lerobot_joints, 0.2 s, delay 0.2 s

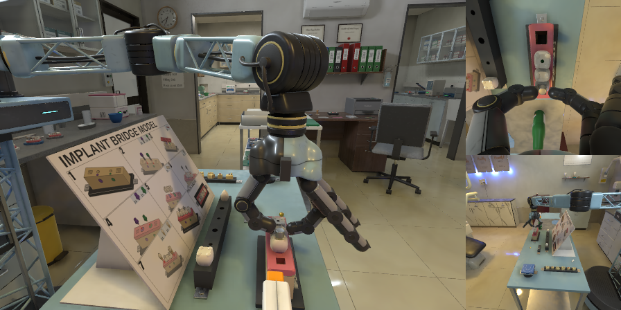R joints -25 87 -81 66 83 83 -44, 907 -91 968, 0 0 -100, 100 6 0, 17, tips 0 -21 158, 30 125 157, 0 19 160, -30 122 159. Torso joints 637. Camera 916 -481 1224, -23 93 -29, 97 23 -1
{"j1.pos": -25.1, "j2.pos": 87.0, "j3.pos": -80.9, "j4.pos": 66.0, "j5.pos": 83.5, "j6.pos": 82.8, "j7.pos": -43.5, "grip.pos": 11, "thumb_x.pos": 0.0, "thumb_y.pos": -21.4, "thumb_z.pos": 157.6, "index_x.pos": 30.3, "index_y.pos": 124.9, "index_z.pos": 156.8, "middle_x.pos": 0.0, "middle_y.pos": 19.0, "middle_z.pos": 160.2, "ring_x.pos": -30.3, "ring_y.pos": 122.4, "ring_z.pos": 159.1, "t1.pos": 637.4}

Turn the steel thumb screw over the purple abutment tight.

{"j1.pos": -25.1, "j2.pos": 86.3, "j3.pos": -80.1, "j4.pos": 66.4, "j5.pos": 82.7, "j6.pos": 82.4, "j7.pos": -76.8, "grip.pos": 11, "thumb_x.pos": 0.0, "thumb_y.pos": -21.7, "thumb_z.pos": 157.7, "index_x.pos": 30.3, "index_y.pos": 125.1, "index_z.pos": 156.8, "middle_x.pos": 0.0, "middle_y.pos": 19.1, "middle_z.pos": 160.1, "ring_x.pos": -30.3, "ring_y.pos": 125.1, "ring_z.pos": 156.4, "t1.pos": 635.3}
